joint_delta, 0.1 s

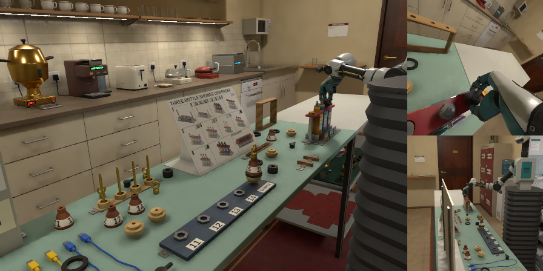R joints 33 19 65 0 -65 28, 593 -444 163, 1 0 -100, 83 -55 0, 26, tips 7 26 123, 26 66 125, 4 68 125, -10 43 56, -22 42 51. Torso joints 459. Base. Camera -240 923 459, 77 -56 -29, -60 -80 -3

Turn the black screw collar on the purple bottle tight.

R502498497491494508485t519539483i495480493m501478490r500500500l501499501 B500500500
